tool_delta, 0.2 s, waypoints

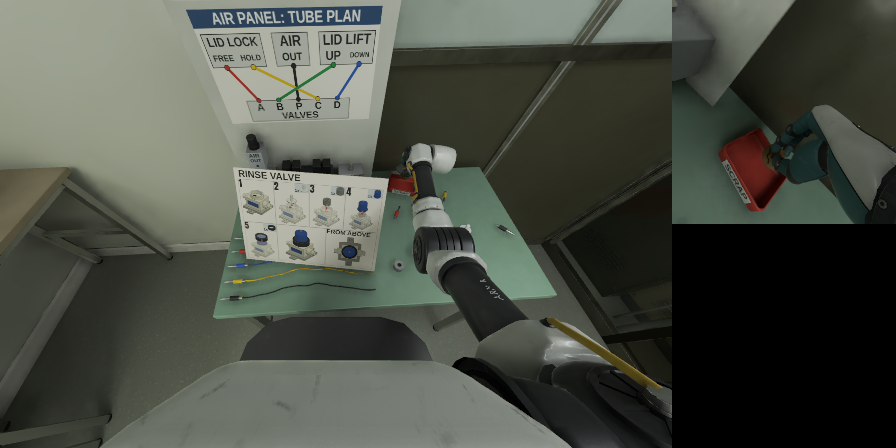R 267 600 643, 8 98 20, -24 -17 96, 2, tips 15 35 124, 24 52 126, 6 54 126, -10 43 56, -22 42 51. Base. Camera 1533, 0 83 56, 100 0 0

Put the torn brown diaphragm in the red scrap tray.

R501498508500500500498t501507498i498494498m500497499r500500500l501499501 B500500500
